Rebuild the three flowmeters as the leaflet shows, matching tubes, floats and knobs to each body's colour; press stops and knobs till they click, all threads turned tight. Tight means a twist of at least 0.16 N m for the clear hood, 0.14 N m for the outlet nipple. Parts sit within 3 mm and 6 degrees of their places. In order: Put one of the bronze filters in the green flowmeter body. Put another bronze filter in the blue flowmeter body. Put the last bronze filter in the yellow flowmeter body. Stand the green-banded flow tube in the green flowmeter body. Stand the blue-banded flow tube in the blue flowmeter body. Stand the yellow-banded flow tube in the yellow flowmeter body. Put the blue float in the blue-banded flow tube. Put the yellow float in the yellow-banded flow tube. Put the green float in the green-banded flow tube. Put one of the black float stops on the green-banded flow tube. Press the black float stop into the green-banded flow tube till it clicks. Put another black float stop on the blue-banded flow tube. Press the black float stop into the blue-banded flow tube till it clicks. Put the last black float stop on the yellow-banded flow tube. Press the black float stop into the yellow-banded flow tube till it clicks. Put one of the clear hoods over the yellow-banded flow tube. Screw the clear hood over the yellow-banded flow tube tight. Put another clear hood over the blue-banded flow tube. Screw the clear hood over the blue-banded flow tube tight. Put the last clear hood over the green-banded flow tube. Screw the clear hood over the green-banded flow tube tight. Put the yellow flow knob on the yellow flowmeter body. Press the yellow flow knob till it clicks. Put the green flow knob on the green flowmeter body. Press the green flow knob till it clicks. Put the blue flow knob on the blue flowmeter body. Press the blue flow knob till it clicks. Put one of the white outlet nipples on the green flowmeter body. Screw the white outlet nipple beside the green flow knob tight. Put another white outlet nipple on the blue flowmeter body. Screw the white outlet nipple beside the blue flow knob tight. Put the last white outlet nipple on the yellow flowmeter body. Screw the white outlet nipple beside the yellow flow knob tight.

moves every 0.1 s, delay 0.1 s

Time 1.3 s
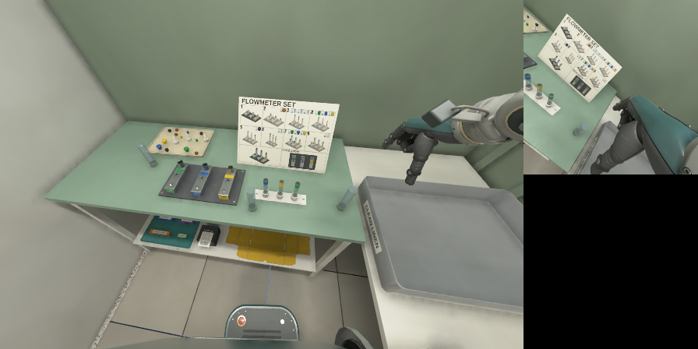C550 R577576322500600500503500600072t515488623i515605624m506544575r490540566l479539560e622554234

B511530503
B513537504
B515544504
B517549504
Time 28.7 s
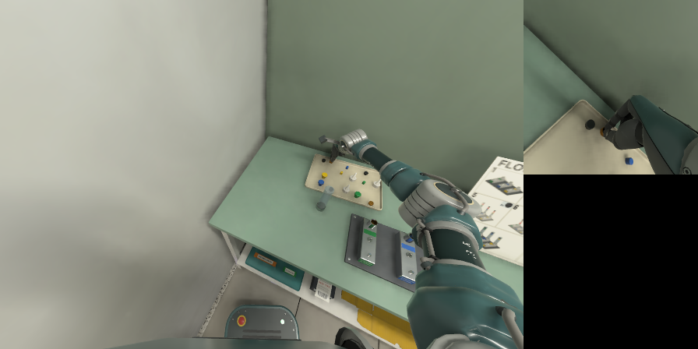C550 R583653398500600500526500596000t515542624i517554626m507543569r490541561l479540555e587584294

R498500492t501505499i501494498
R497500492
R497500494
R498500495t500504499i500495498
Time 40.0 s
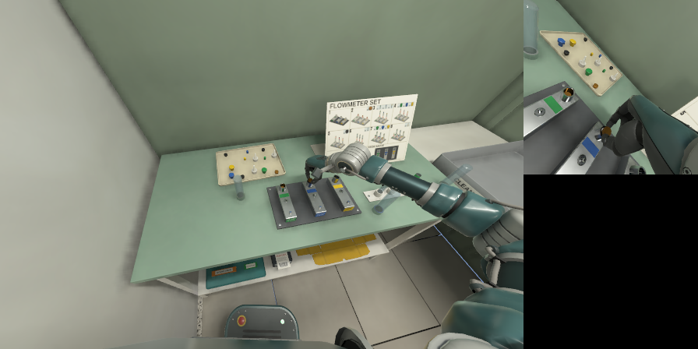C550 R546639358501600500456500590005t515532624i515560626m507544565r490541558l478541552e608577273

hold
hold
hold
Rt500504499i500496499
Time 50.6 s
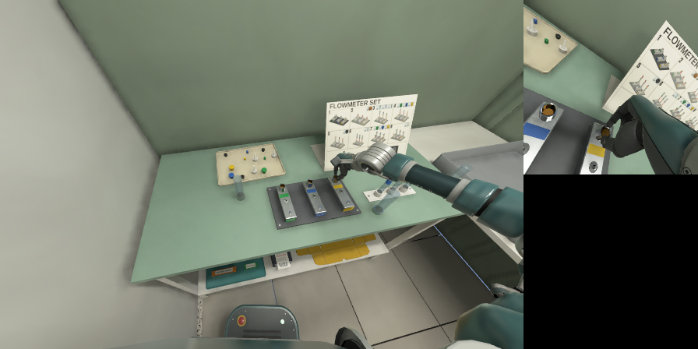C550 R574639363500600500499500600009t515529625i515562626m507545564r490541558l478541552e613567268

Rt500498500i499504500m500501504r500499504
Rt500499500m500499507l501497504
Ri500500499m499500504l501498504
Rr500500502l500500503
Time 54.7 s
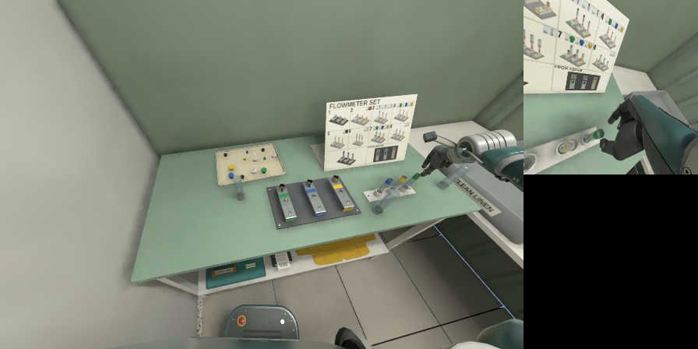C550 R649625356501600500556499583017t515524625i515569625m507543574r490540566l478539559e618562255

R498516500
R498514499t500505500i500498500
R499509498t500507500i500496500
R499505499i500496500
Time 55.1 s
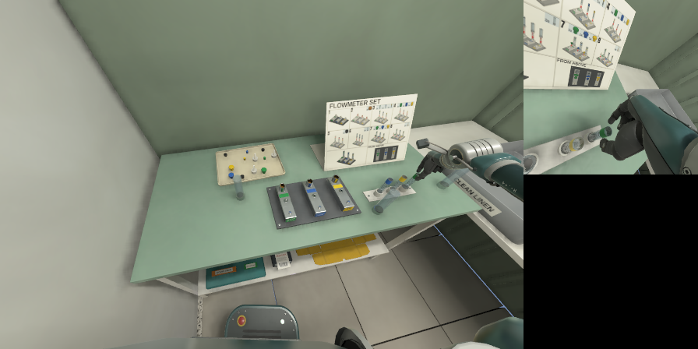C550 R648631357501600500556499583016t515525625i515569625m507543574r490540566l478539559e618563256

Rt500506499i500495500
R498500499t500505500i500495500
Rt500505500i500495500
Rt500501500i500497500
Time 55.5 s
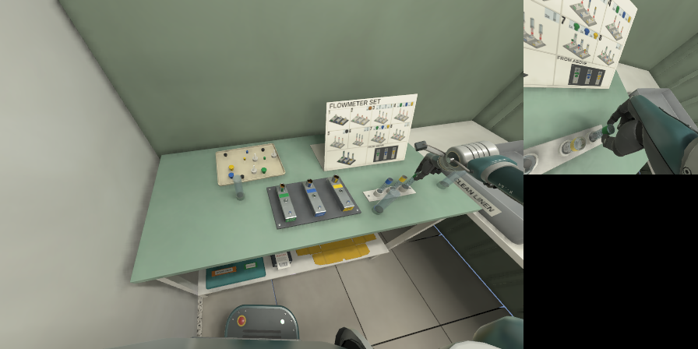C550 R648633357501600500556499583006t515533624i515564625m507543574r490540566l478539559e617563257

Rt501504498i501495498r500500499
Rt501510496i501490496m500500497r500500497l501501498
Rt502514495i502487495
Ri502488496m500500497r500500497l501501497
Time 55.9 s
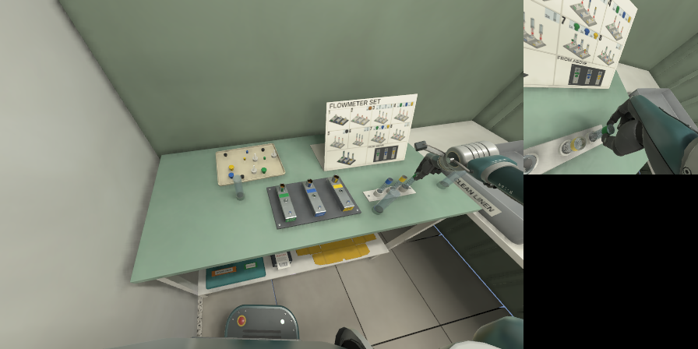C550 R648633357501600500556499583004t515533624i515561625m507543573r490540565l479539559e618563257

R498498498m500500497r500500497
R498493498m500500497l500500498
R499485499m500500497r500500497l500500498
R498474499
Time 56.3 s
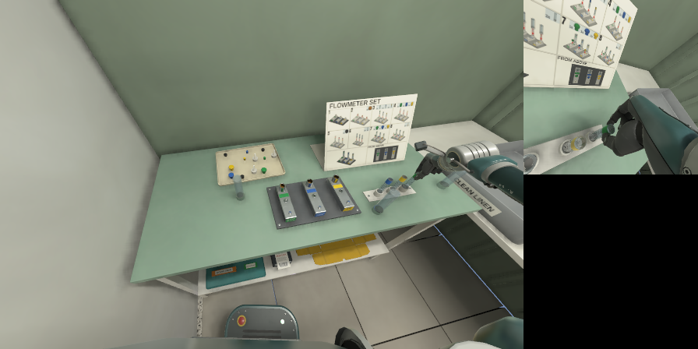C550 R648632356501600500556499583003t515534624i516561625m507543569r490540561l479540556e618563256

R496465499m500500497r500501497l500501498
R485458498
R472456498m500500497r500501498l500501498
R459462497
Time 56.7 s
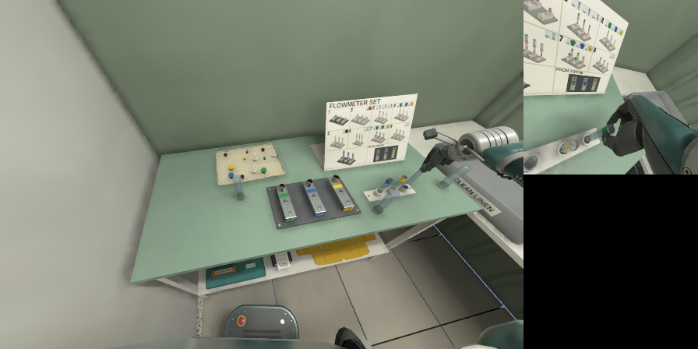C550 R646620356501600500556499583003t515534624i516561625m507543566r490541558l478541553e618560254

R451471497m500501498r500501498l500501498
R446479497
R444484497
R442489496m500501499r500502499
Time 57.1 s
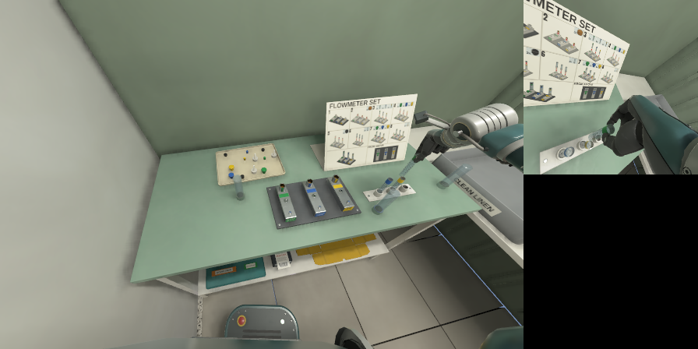C550 R628607356501600501556499583004t515534624i516561625m507544564r490542556l478542551e619558252

R442492496
R442494496e496497515
R441496497e495496519
R441496497
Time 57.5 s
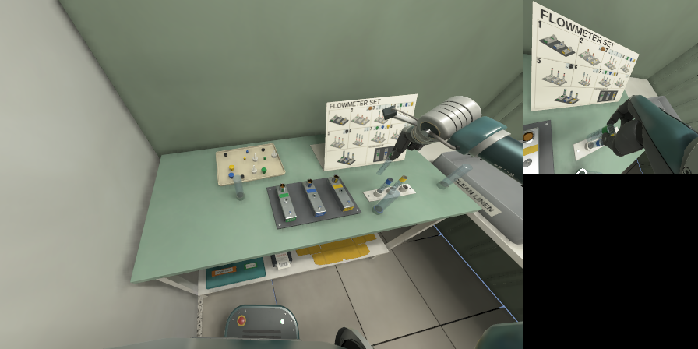C550 R604604355501600501556499583004t515534624i516561625m507545563r490543555l478542551e618558255

R442497496
R442497497
R442498497
R441498497
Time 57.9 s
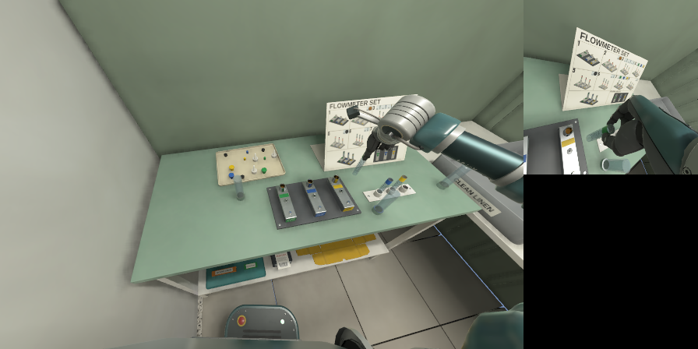C550 R581602354501600501556499583004t515534624i516561625m507545563r490543555l478542551e615557265

R442497496
R442498496e478497536
R442499496
R442501497
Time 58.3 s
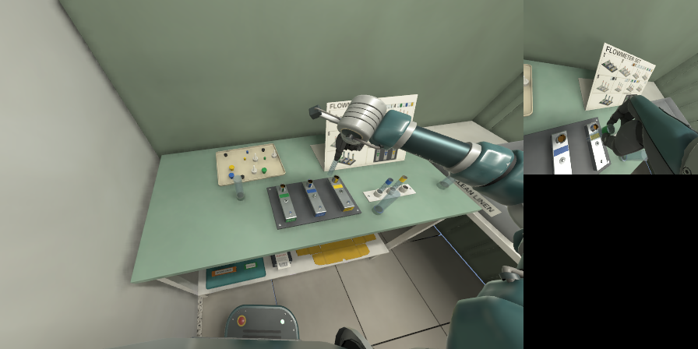C550 R557602353501600501556499583004t515534624i516561625m507545563r490543555l478542551e607557279

R442503497
R444507497
R448510497
R456514497
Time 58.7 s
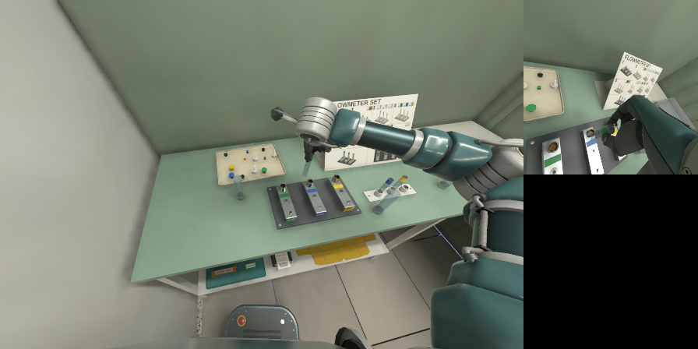C550 R534603352501600500556499583004t515534624i516561625m507545563r490543555l478542551e594557295

R465517497
R477519497
R488519498
R495516499
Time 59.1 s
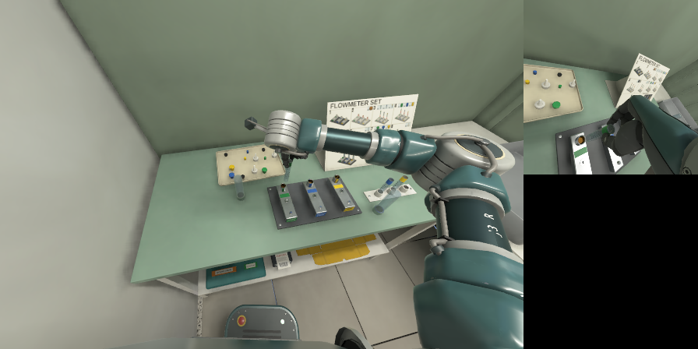C550 R520610352501600500556499583004t515534624i516561625m507545563r490543555l478542551e583561303

R498510499
R499504499
R499501499
hold
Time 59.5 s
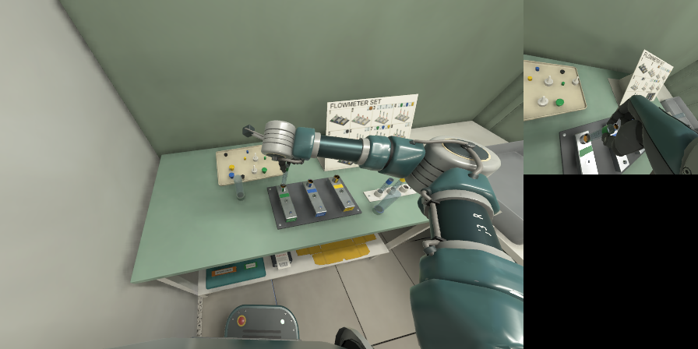C550 R519615352501600500556499583004t515534624i516561625m507545563r490543555l478542551e582563303

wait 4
R499501499
R499503500
R498504500
R498503500
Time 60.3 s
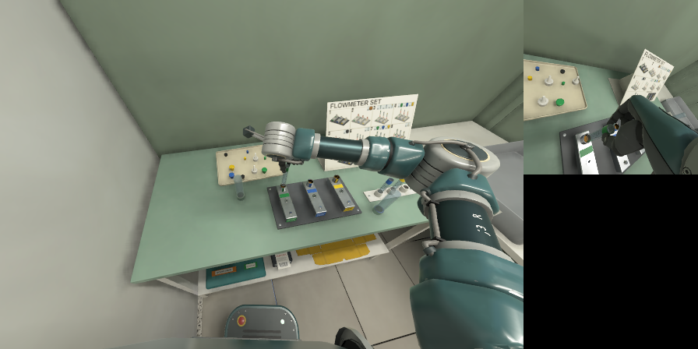C550 R519616352501600500556499583004t515534624i516561625m507545563r490543555l478542551e582563303

R499503499
R499503499
R499504499
R499504499
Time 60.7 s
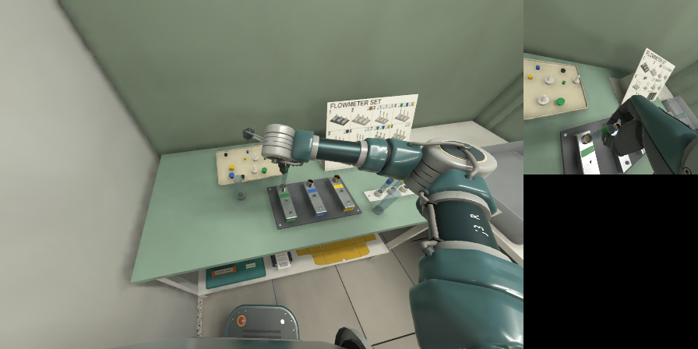C550 R518617352501600500556499583004t515534624i516561625m507545563r490543555l478542551e582564303

R499505499
R499504499
R499504499
R499504499
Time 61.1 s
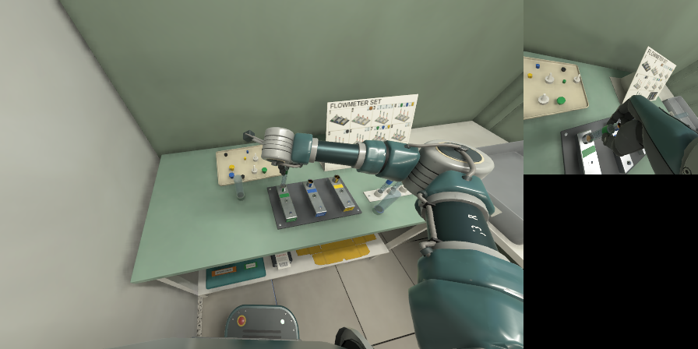C550 R518619352501600500556499583004t515534624i516561625m507545563r490543555l478542551e582565303

R499505499
R499505499
R499503499
R499501499
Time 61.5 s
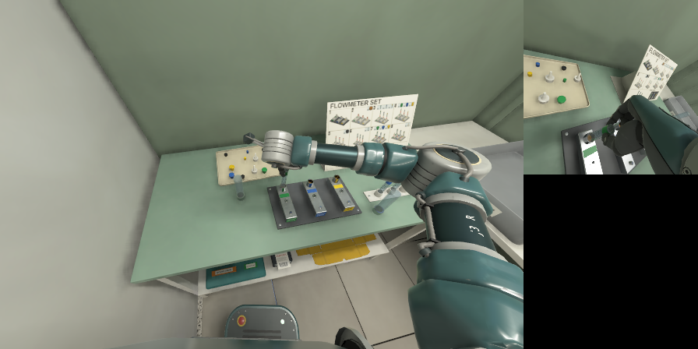C550 R518621352501600500556499583004t515534624i516561625m507545563r490543555l478542551e582566303

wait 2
Rt501507498i501494498
Rt501500500i500499500
Rt500499500i500501500
Rt500498500i500501500
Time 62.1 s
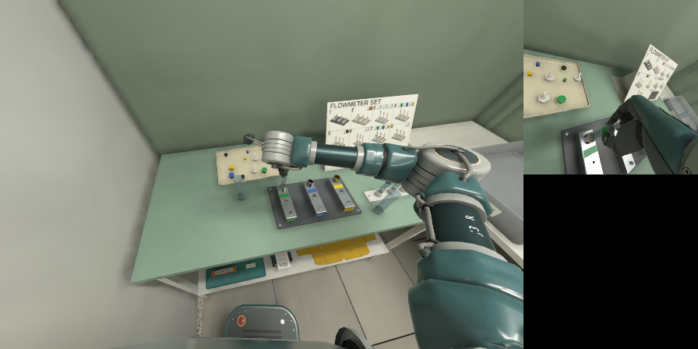C550 R518621352501600500556499583005t515534624i515562625m507545563r490543555l478542551e582566303

Rt500498500i500502500
Rt500498500i500502500
hold
Rt500497500m500499505r500498504l500498503
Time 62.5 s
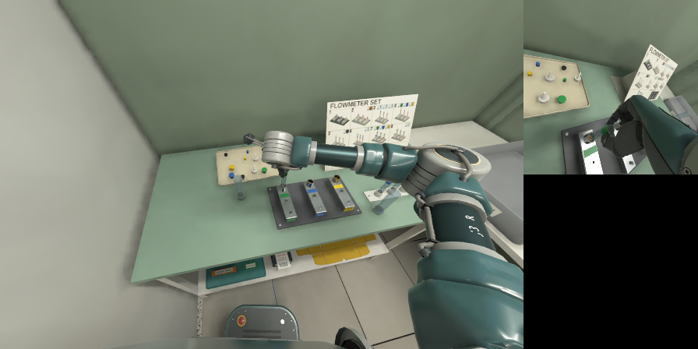C550 R518621352501600500556499583009t515531624i515564625m507545563r490543555l478542551e582566303

Rt500497500i500501500m500498507l500499504
Rm500497505r500498507l501498505
Rt500498500i500501500m499500505r500499504l501499502
Rm499501505l501498503
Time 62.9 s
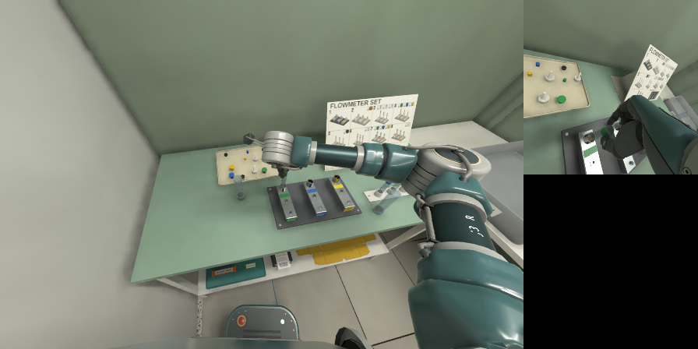C550 R519621352501600500556499583011t515528624i515566625m507543569r490541560l478540555e582566303

R499496499r500500502l501499503
R499491499
R501482499t500497500i500503500m500500501r500500502l500500502
R505473498m500500501r500500502
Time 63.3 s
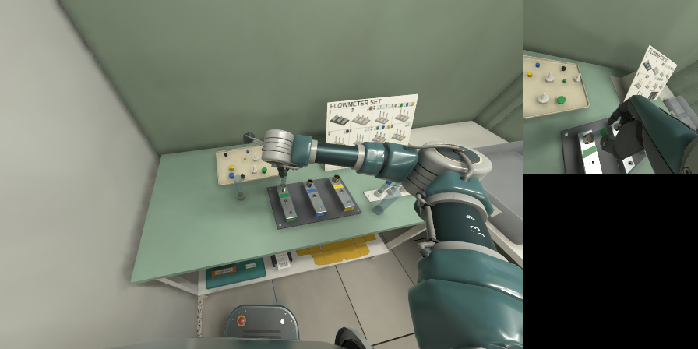C550 R519620352501600500556499583013t515527624i516567625m506544573r490541564l479539558e582566303

R517469498
R534473498i499501500
R547480499
R554488498
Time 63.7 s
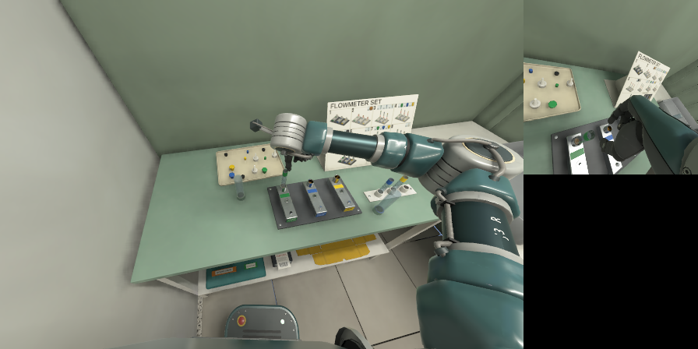C550 R526609352501600500556499583017t515524624i516569625m506544574r490541566l479539559e589560299

R555493498
R555496498
R555498499
R555500499
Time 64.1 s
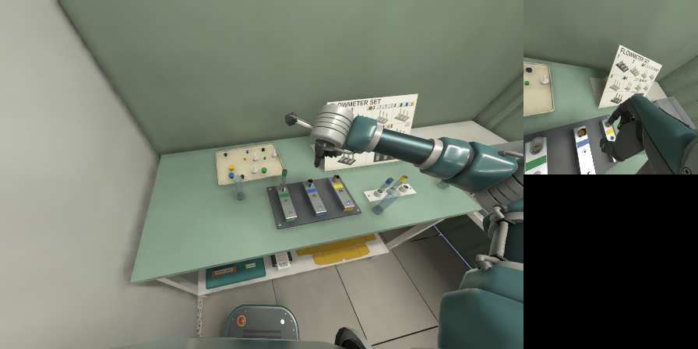C550 R549605352500600500556500583017t515524624i515570625m506544574r490541566l479539559e604558285

R556501498
R556502498
R556503498
R555504499
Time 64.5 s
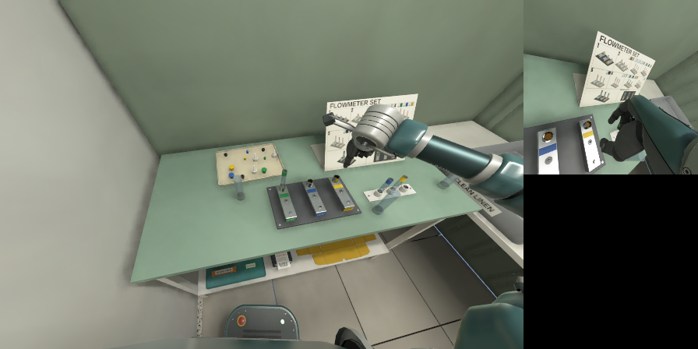C550 R572606351501600500556500583017t515524624i515570625m506544574r490541566l479539559e614558268

R555505499
R555507499
R554509498
R551511498
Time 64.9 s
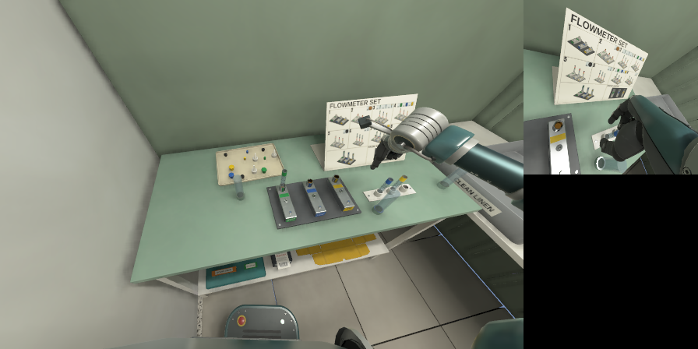C550 R595608351501600500556500583017t515524624i515570625m506544574r490541566l479539559e618558256

R545514498
R537517499
R525520499
R514521499
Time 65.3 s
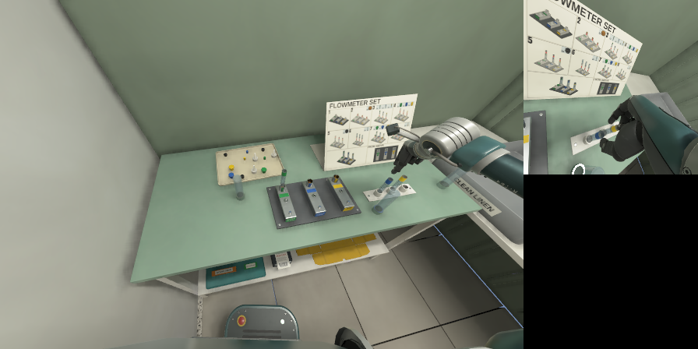C550 R615615351501600500556500583017t515524624i515570625m506544574r490541566l479539559e620559249

R505518499
R501512499
R499506499500500500500
hold
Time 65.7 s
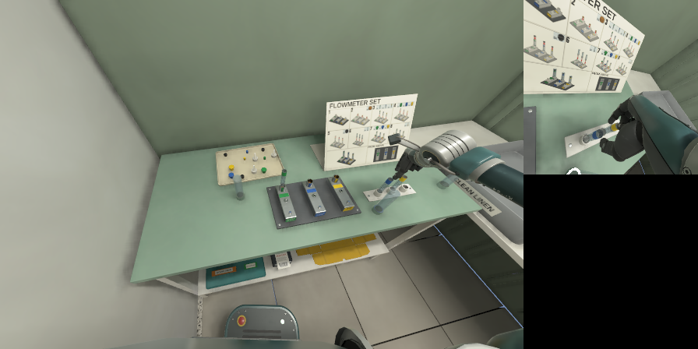C550 R619622351501600500556500583017t515524624i515570625m506544574r490541566l479539559e620560249

hold
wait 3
R499503499
R498508499
R498514499e500498504
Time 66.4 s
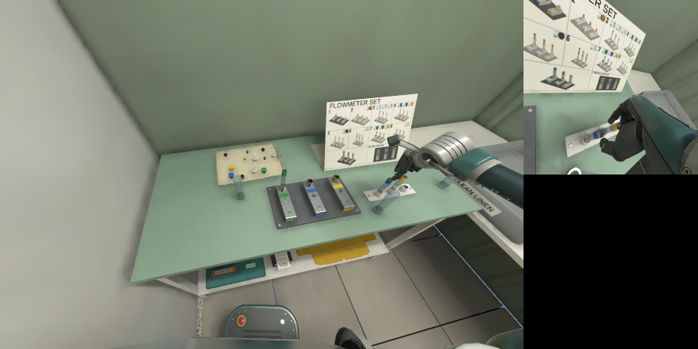C550 R619623351501600500556500583017t515524624i515570625m506544574r490541566l479539559e620560249

R499517499e499499504
R499516500e499501504
R499515499t500502500i500498500e499504503
R498509499t500504500i500496500
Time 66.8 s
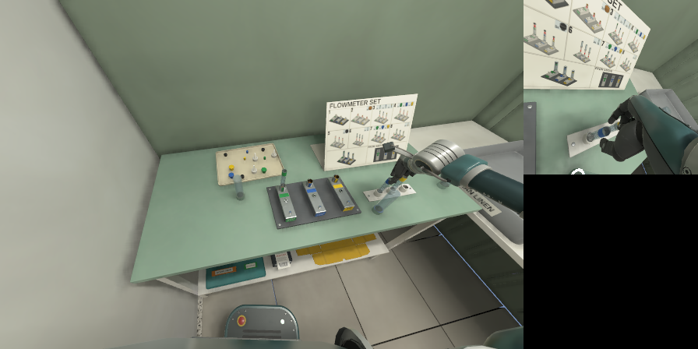C550 R619630351501600500556500583017t515524624i515570625m506544574r490541566l479539559e620560251

R499505498
Rt500504500i500496500
R499500499i500496500
Rt500503500i500496500
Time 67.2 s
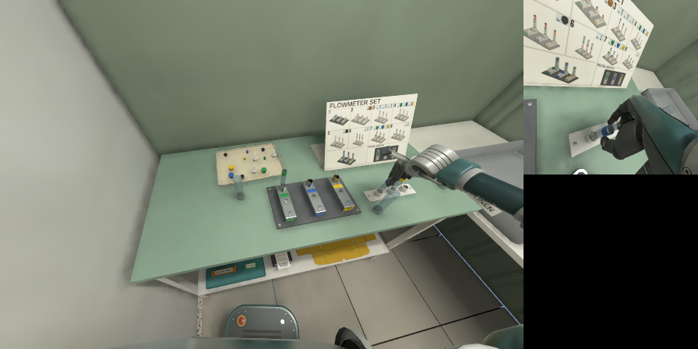C550 R619633351501600500556500583012t515528624i515566625m506544574r490541566l479539559e619561251

Rt500503500i500496500
Rt500503500i501496500
Rt500503500i501495500
Rt500501499i500498499
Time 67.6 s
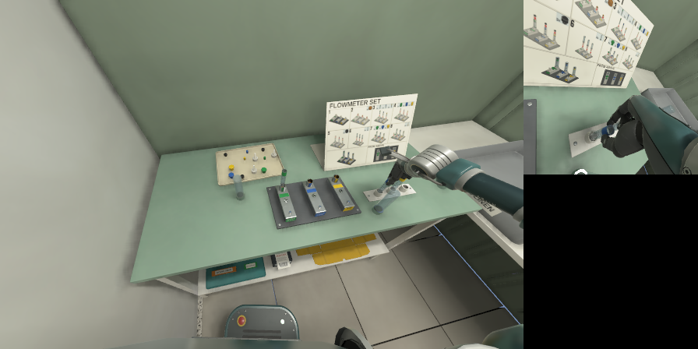C550 R619633351501600500556500583007t515531624i515562626m506544574r490541566l479539559e619561251

Rt500507498i500493498m500500498r500500499l500501499
R499498499t501512496i502489496m500500497r500500497l501500497
R499493499t501514496i502488496m500500497l501500497
R499486499i502487496m500500497r500500497l501501497
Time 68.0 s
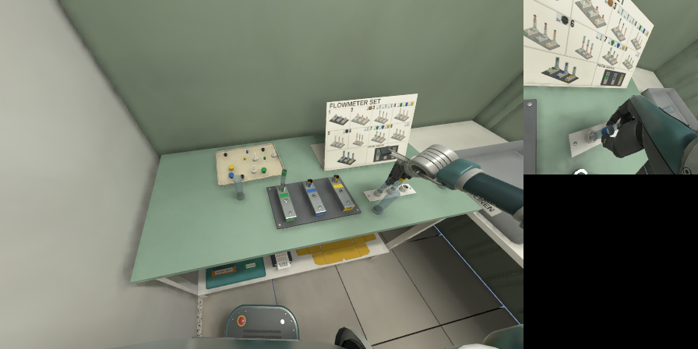C550 R619633351501600500556500583005t515532624i516560625m506544573r490541564l479539558e619561251

R497477499m500500497r500500497l501500498
R494469499m500500497l500500498
R480467500m500500497r499500497l500500498
R464469502
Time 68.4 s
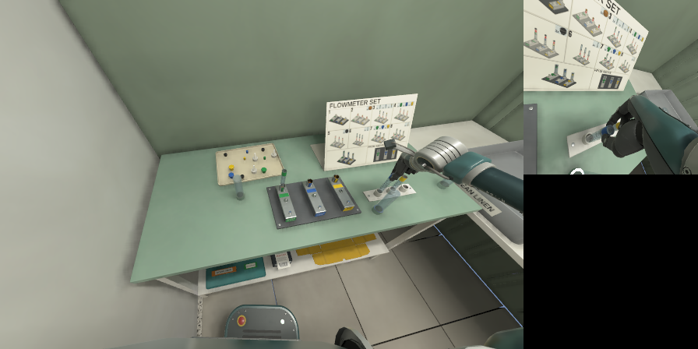C550 R618624351501600500556500583004t515532624i516559625m506544569r491541561l479539555e620560250

R452475503t502513496m500500497r500501497l500501498
R448480504
R446484503m500500497r500501498l500501498
R446486503
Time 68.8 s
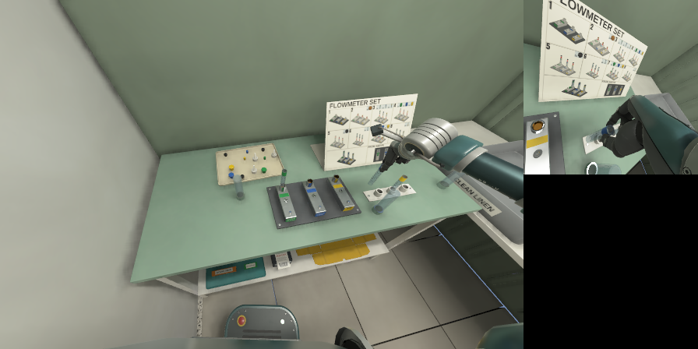C550 R601614353501600500556500583005t515532624i516559625m506544566r490541558l479540552e619559255

R445489503m500501498r499501499l500501499
R445490504
R444491504e484496535
R445493503
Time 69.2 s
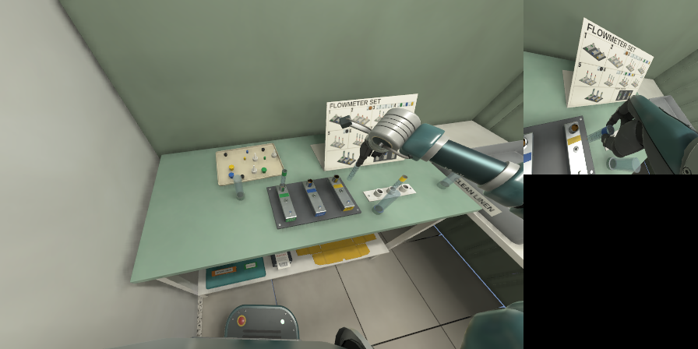C550 R579609355501600500556500583005t515532624i516559625m506545563r490542556l478541551e614559266

R447495503
R450498502
R456503502
R464507502
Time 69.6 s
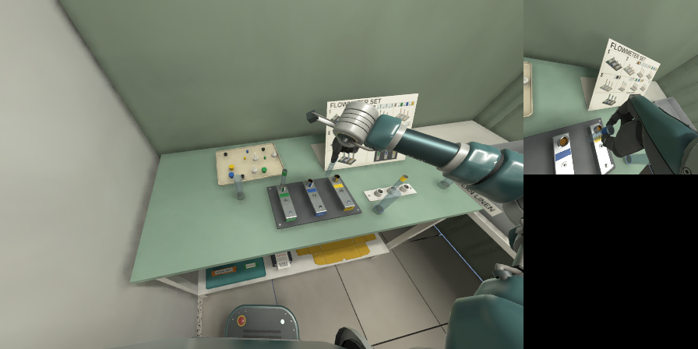C550 R558607356501600500556500583005t515532624i516559625m506545563r490542556l478541551e606557281

R477513501
R487515500
R495514499
R498509499
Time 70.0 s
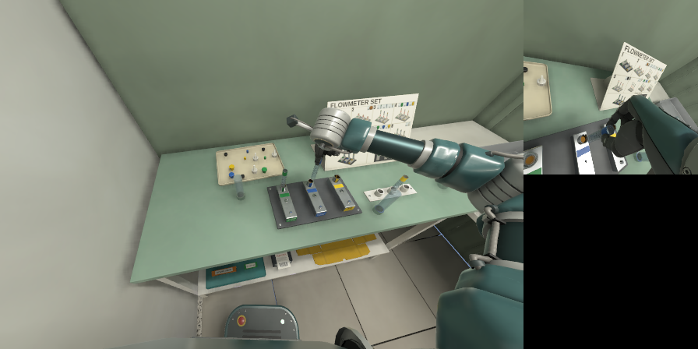C550 R547611357501600500556500583005t515532624i516559625m506545563r490542556l478541551e601560288

R499504499
hold
hold
hold
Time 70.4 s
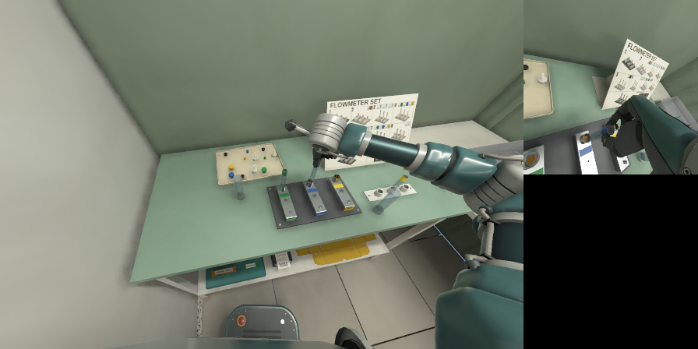C550 R547614357500600500556500583005t516532624i516559625m506545563r490542556l478541551e601561288

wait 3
R499500500
R499502501
R498503501
R498503501
R499503501
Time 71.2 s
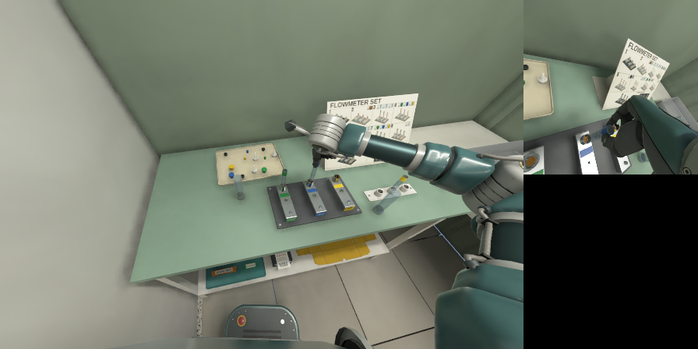C550 R547615358500600500556500583005t515532624i516559625m506545563r490542556l478541551e600561288

R499504500
R499504499
R499504498
R499504499
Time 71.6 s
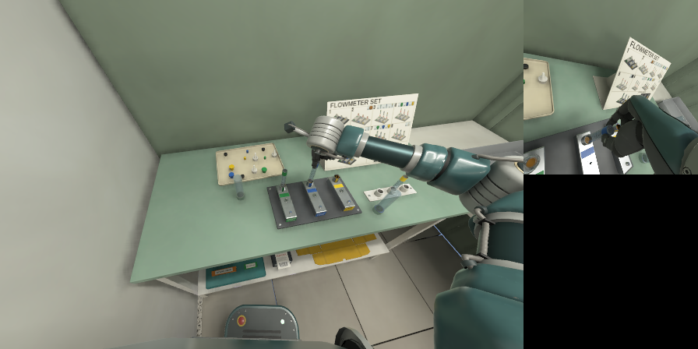C550 R547617358500600500556500583005t515532624i516559625m506545563r490542556l478541551e600562289

R499504499
R499504499
R499504499
R499504499
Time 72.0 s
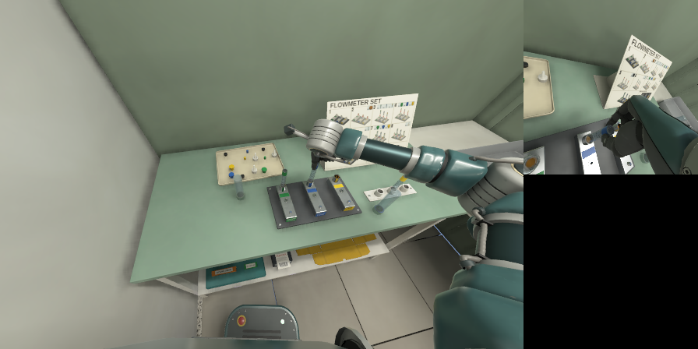C550 R547619358500600500556500583005t516532624i516559625m506545563r490542556l478541551e600563289

R499504499
R499503499
hold
R499500499
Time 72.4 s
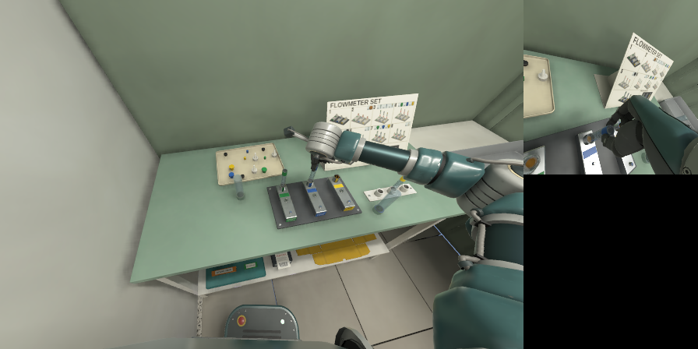C550 R547621358500600500556500583005t515532624i516559625m506545563r490542556l478541551e600564289

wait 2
Rt501507498i501494498
Rt500501500i500499500
Rt500499500i500501500
Rt500498500i500501500
